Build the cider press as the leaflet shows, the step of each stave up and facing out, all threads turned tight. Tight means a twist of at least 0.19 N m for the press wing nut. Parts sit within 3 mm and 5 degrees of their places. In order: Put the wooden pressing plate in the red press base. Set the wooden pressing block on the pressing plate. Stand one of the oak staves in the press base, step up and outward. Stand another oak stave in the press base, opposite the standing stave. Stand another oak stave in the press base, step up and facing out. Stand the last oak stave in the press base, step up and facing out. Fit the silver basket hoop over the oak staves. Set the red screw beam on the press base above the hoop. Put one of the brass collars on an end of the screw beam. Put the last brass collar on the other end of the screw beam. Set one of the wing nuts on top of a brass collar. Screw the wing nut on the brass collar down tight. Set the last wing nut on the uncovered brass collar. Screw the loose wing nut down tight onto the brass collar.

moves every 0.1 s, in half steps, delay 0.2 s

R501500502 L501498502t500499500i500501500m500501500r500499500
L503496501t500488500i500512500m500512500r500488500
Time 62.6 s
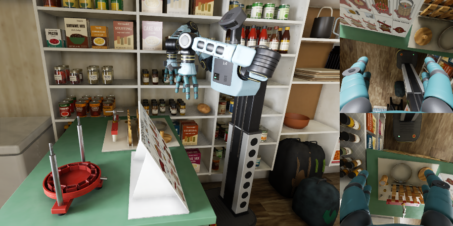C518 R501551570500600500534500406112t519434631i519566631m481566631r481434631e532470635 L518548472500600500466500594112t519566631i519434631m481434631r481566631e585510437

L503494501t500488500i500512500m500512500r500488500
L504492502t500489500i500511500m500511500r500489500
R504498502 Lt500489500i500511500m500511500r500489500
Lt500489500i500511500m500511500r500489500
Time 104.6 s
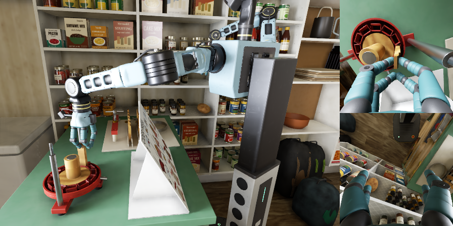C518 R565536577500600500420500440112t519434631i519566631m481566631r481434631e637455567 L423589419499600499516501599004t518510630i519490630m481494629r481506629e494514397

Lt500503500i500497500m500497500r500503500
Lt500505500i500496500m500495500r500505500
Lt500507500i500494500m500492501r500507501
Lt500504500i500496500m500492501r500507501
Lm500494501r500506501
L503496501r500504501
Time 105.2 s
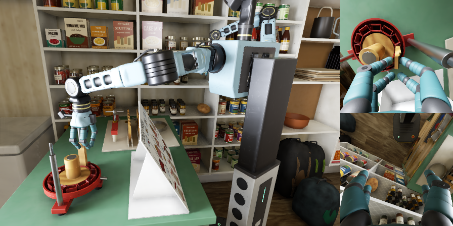C518 R565536577500600500420500440112t519434631i519566631m481566631r481434631e637455567 L423589419499600499516501599014t518515630i519485631m481489629r481511629e494514397

L503482501t500500501m500498501
L503466501
L506452508500494500500
L509448520500486500500
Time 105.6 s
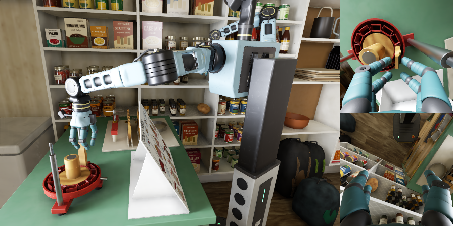C518 R565536577500600500420500440112t519434631i519566631m481566631r481434631e637455567 L423588419499600499516501599018t518517631i519483631m481483630r481516630e494514397

L518464548500474500500
L527484576500466500500e495502503
L533498601500458500500
L537504615500454500500
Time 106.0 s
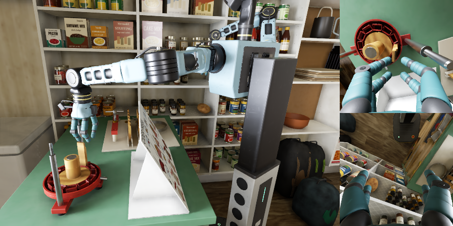C518 R565536577500600500420500440112t519434631i519566631m481566631r481434631e637455567 L424581422499600499509501600018t518517631i519483631m481482631r481517631e495513396

L539508621502452499500
L542508622502452499500
L542508622502450499500
L542508622502450499500e454502539
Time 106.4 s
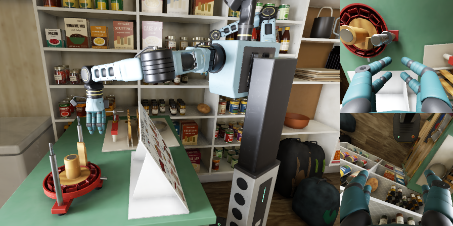C518 R565536577500600500420500440112t519434631i519566631m481566631r481434631e637455567 L429581440499600498484501599018t518517631i519483631m481483631r481517631e492512399

L540508623500450500500e448504548
L540508623501450502500
L540506623501450502500
L540506623503452501500
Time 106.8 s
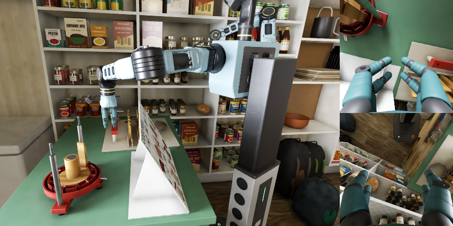C518 R565536577500600500420500440112t519434631i519566631m481566631r481434631e637455567 L435583461500600498456501590018t518517631i519483631m481483631r481517631e484512405

L539508621502452499500
L537508622502450499500
L535508622502450499500
L531508624501450502500
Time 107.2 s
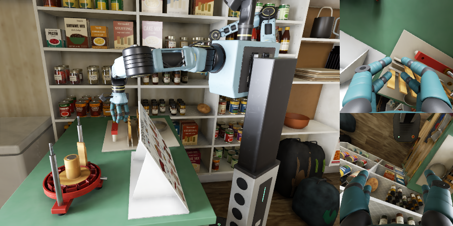C518 R565536577500600500420500440112t519434631i519566631m481566631r481434631e637455567 L441584482500600499433501574018t518517631i519483631m481483631r481517631e474511416

L528508626501450502500
L525508626501450502500
L522506625503450501500e471494617
L518506626503452501500e482498623
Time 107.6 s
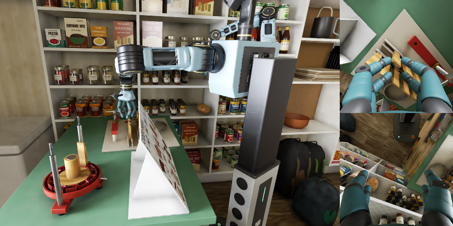C518 R565536577500600500420500440112t519434631i519566631m481566631r481434631e637455567 L446586503500600498415501552018t518517631i519483631m481483631r481517631e466511432

L513506626501452502500e491500625
L511508626501452502500
L507508628501450502500
L505508628503450501500
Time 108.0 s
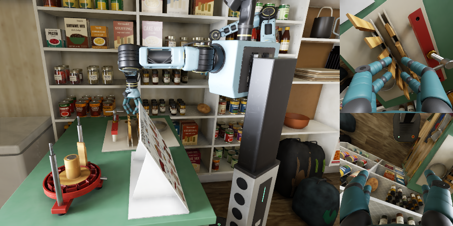C518 R565536577500600500420500440112t519434631i519566631m481566631r481434631e637455567 L449588524500600499403501526018t518517631i519483631m481483631r481517631e462511452

L501508625503452501500
L497508620502454503500
L497506599502462503500
L498504572502472503500
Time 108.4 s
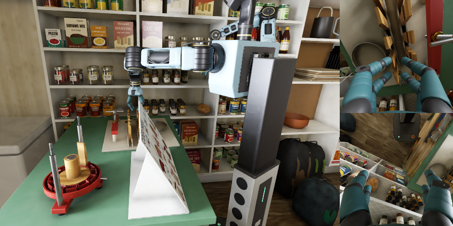C518 R565536577500600500420500440112t519434631i519566631m481566631r481434631e637455567 L449589546501600499400501498018t518517631i519483631m481483631r481517631e465513474

L498500540501482502500
hold
hold
hold
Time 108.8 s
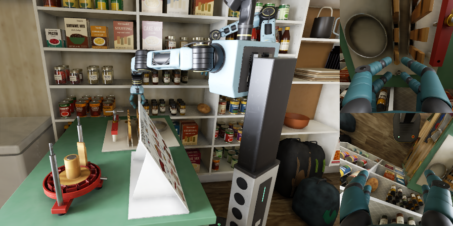C518 R565536577500600500420500440112t519434631i519566631m481566631r481434631e637455567 L449590560500600499402500479018t518517631i519483631m481483631r481517631e471516489

hold
hold
hold
hold
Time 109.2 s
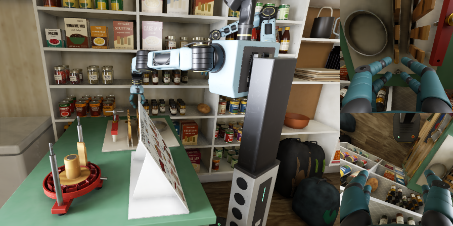C518 R565536577500600500420500440112t519434631i519566631m481566631r481434631e637455567 L448590561500600499403500477018t518517631i519483631m481483631r481517631e472516490

L501500494
hold
hold
hold
hold
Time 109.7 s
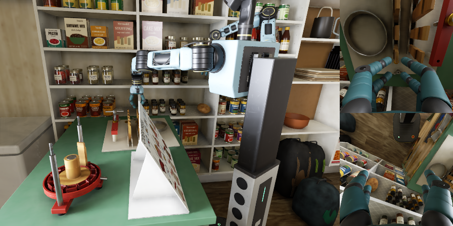C518 R565536577500600500420500440112t519434631i519566631m481566631r481434631e637455567 L448590560500600499403500478018t518517631i519483631m481483631r481517631e472516490

L502508499
L502520499503500501500
L501528497
L501528497t500494500i500504501m500505500r500496501
L501522497
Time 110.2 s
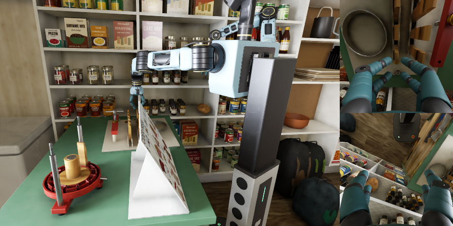C518 R565536577500600500420500440112t519434631i519566631m481566631r481434631e637455567 L448593561500600500403500478018t518517631i519483631m481483631r481517631e472517490

L502514499t500494500i500504500m500505500r500496500
Lt500498499m500502499
L503502498t500493497i500510496m500510496r500490496
Lt500488494i500518492m500517492r500482492
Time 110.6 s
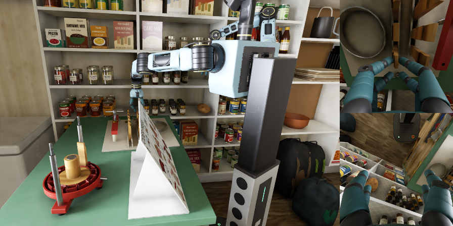C518 R565536577500600500420500440112t519434631i519566631m481566631r481434631e637455567 L448596560500600500403500478008t518511631i519486631m481487631r481513631e473519491

Lt500484493i500524488m500522489r500477488
Lt500485493
Lt500486493m500516491r500484491
L502488499t500488494i500520490m500514493r500486492
L502474499t500489495i500519491m500512494r500487493
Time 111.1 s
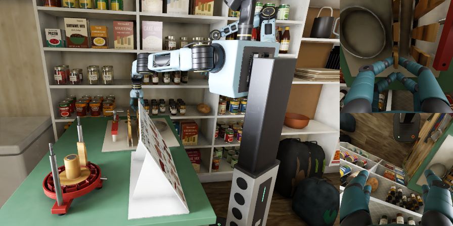C518 R565536577500600500420500440112t519434631i519566631m481566631r481434631e637455567 L448597560500600500403500478003t518508630i519489630m481495628r481505628e473519491

L502444499500504500500i500518491
L502412496500512500500t500490495m500511494r500488494
L501384494500520500500i500517492r500489494
L503368493500524500500t500490496m500511495
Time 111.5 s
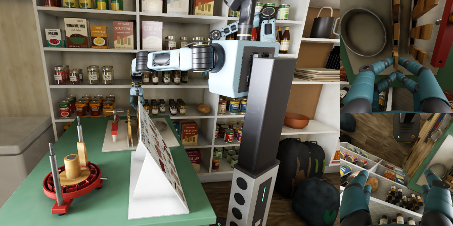C518 R565536577500600500420500440112t519434631i519566631m481566631r481434631e637455567 L448591561500600500402500479003t518508630i519489630m481494628r481505628e472518490

L505370482500526500500
L507380464499526498500
L507406435499526498500
L508436405499528498500i500516493m500510495r500489495e469468405
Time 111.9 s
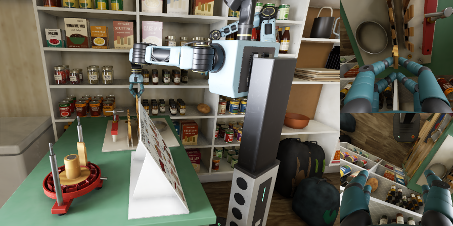C518 R565536577500600500420500440112t519434631i519566631m481566631r481434631e637455567 L448571559499600501400500492003t518509630i519489630m481494628r481506628e469508486

L510464380500528500500t500491496i500515493r500490495e469478380
L513482363498528501500m500509496r500491496
L514494357497528499500t500492496i500514494m500508496r500492496
L511496357499530498500
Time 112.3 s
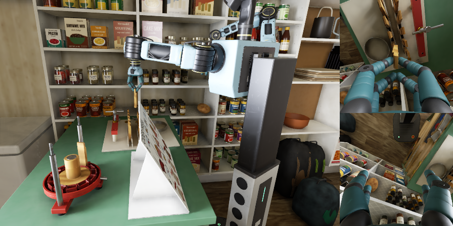C518 R565536577500600500420500440112t519434631i519566631m481566631r481434631e637455567 L449560544499600501400499508004t518509630i519489630m481494629r481506629e464502470

L508498359498530497500i500513494
L505498358499530498500i500515494r500491496
L500500357497530499500t500490496i500516493m500510495r500489495
L494500356497530499500i500517492m500511495r500489494
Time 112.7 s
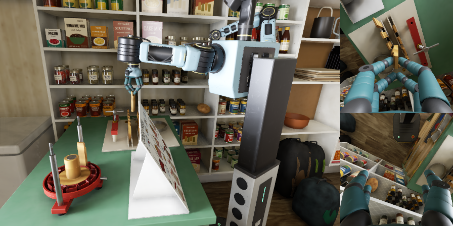C518 R565536577500600500420500440112t519434631i519566631m481566631r481434631e637456567 L451559521499600501403499524004t518509630i519489631m481494629r481506629e463503447

L490498357497528499500
L485498358497528499500m500510495
L481498358497530499500t500491496i500515493m500509495r500490495
L476498362497530499500m500509496r500491496
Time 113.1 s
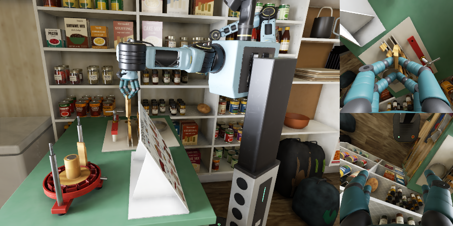C518 R565536577500600500420500440112t519434631i519566631m481566631r481434631e637456567 L449559497499600501408499540003t518509630i519489631m481494629r481506629e469508425

L473498361497530499500t500492497i500514494m500508496r500492496e570532421
L473498361497528499500
L473498361497530499500
L472500359498530501500i500513494m500507496r500492496
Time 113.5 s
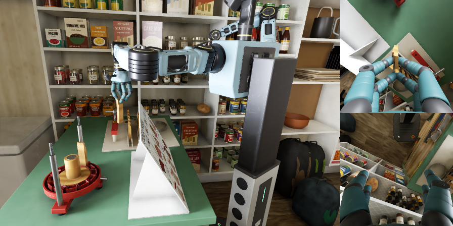C518 R565536577500600500420500440112t519434631i519566631m481566631r481434631e637456567 L445559474500600501417499555004t518509630i519489631m481494629r481506629e480512408

L472498359498530501500t500493497m500507497r500493497
L472498359498528501500i500512495m500506497r500494497
L472498359498528501500
L472498359498530501500
